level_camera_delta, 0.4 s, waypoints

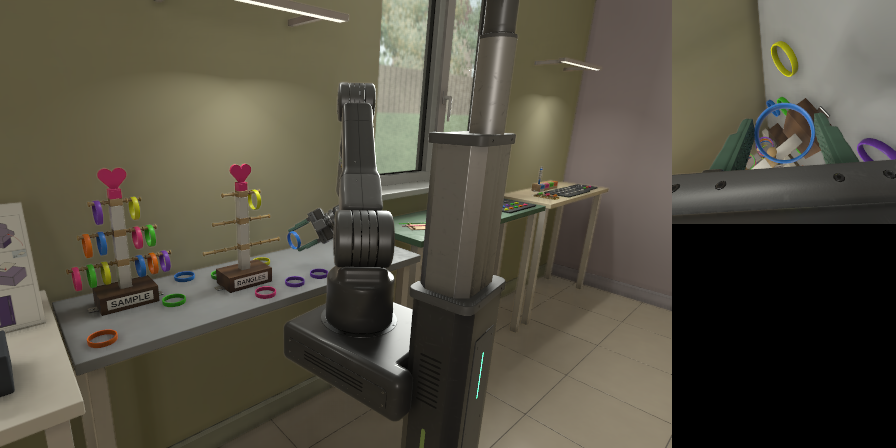R -121 417 1297, -87 50 -5, 48 80 -36, 60. Base. Camera 522, 1 27 96, 100 -3 0

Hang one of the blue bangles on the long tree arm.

R433495443487503510495 B500500500
